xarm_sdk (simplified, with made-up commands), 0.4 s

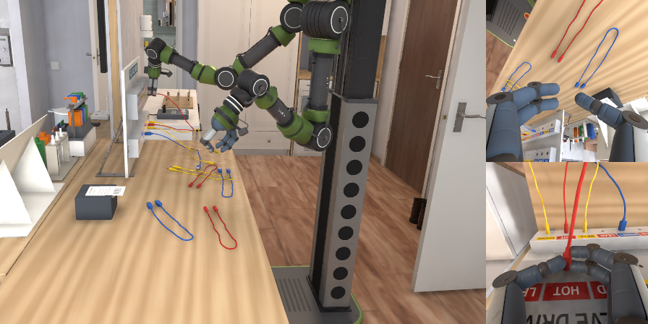R 687 -452 1050, 11 1 -99, -6 100 0, 3, tips 0 -10 125, 12 11 130, -12 9 130. L 422 367 1034, 22 -26 -94, 76 64 0, 20, tips 0 19 130, 12 -18 131, -12 -18 130. Base. Camera 487 1662 1429, -11 -94 -31, -99 10 5
right.set_servo_cartesian([686.8, -451.7, 1050.0, -180.0, 6.4, -176.4])
right.set_gripper_position(20)
right.move_thumb(0.0, -9.8, 125.4)
right.move_index(11.5, 11.1, 129.7)
right.move_middle(-11.5, 9.5, 130.3)
left.set_servo_cartesian([421.7, 367.1, 1033.6, 180.0, 20.1, 130.1])
left.set_gripper_position(138)
left.move_thumb(0.0, 19.3, 129.6)
left.move_index(11.5, -18.4, 130.5)
left.move_middle(-11.5, -18.1, 130.4)
base.move(0.0, 0.0, 0.0)

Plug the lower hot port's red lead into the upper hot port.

right.set_servo_cartesian([690.6, -451.3, 1050.9, -179.9, 6.7, -176.2])
right.set_gripper_position(0)
right.move_thumb(0.0, 9.2, 111.4)
right.move_index(11.5, -7.9, 118.7)
right.move_middle(-11.5, -8.5, 118.4)
left.set_servo_cartesian([422.9, 367.1, 1033.1, 180.1, 20.1, 130.2])
left.set_gripper_position(143)
left.move_thumb(0.0, 20.1, 129.6)
left.move_index(11.5, -18.5, 130.5)
left.move_middle(-11.5, -18.2, 130.3)
base.move(-0.1, 0.0, 0.0)
